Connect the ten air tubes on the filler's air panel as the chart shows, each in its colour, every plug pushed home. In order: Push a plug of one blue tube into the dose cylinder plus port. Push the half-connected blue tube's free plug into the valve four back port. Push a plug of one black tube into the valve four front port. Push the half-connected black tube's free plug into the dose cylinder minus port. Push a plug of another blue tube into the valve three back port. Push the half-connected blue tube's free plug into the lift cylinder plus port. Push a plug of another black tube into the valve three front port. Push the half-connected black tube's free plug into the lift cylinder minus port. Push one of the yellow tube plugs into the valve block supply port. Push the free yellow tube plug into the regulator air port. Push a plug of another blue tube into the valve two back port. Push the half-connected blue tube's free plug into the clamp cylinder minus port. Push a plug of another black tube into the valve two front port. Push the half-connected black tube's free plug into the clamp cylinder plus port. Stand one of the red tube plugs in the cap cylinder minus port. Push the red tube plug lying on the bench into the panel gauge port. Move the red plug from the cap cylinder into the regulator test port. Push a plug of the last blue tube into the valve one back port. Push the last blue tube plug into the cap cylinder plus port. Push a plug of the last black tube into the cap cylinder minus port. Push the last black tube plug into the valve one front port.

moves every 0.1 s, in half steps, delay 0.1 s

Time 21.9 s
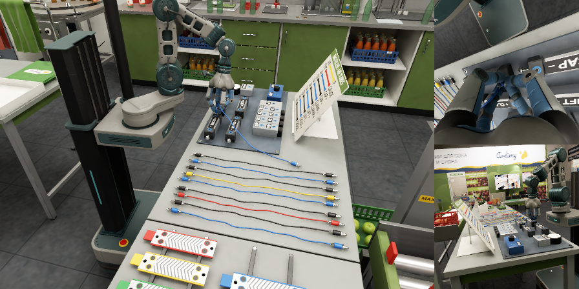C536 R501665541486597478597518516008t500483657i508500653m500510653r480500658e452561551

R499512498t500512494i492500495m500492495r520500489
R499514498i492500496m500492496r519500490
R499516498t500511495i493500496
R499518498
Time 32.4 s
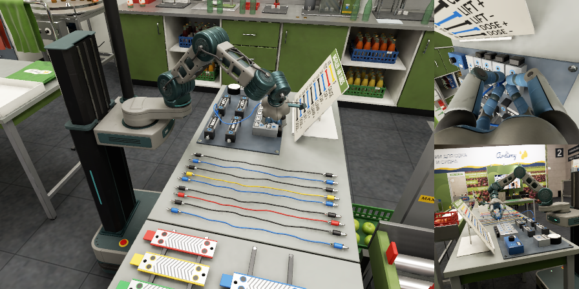C536 R558662510514582556417540461009t500482657i511500653m500510653r481500656e495580495

R500512500t500508496i497500498m500497498r511500495
R499506498t500507497i499500500m500499500r509500496
R500506500
R500504500
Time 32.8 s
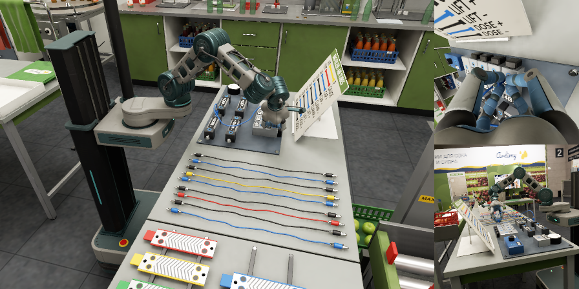C536 R558665510514582556417541461010t500482657i512500654m500510654r481500657e496581495

R500504500
R500506500
R500506500
hold
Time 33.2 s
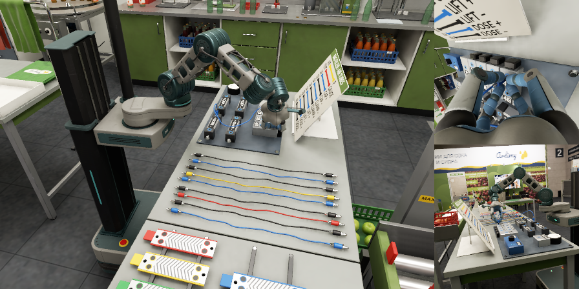C536 R558666510514582556417541461010t500481657i512500654m500511654r481500657e496581495

Rt500508497i496500498m500497498r511500495
Rt500510496i494500497m500494497r513500494
Rt500511495i492500496m500492496r516500493
Rt500515492i487500492m500487492r521500489
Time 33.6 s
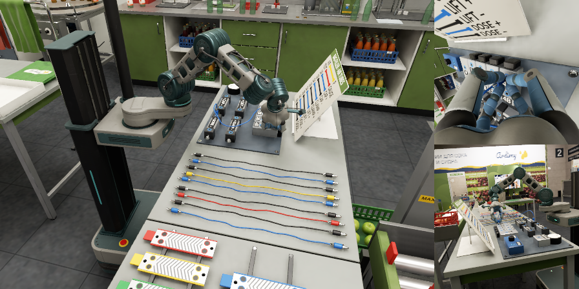C536 R558666510514582556417541461009t500482657i511500654m500510654r481500657e496581495

R501506502t500518490i483500489m500483489r526500485
R501508502t500519490i482500488m500482488r527500484
R500510500
R500512500498500501500t500519490i481500488m500482488r528500483
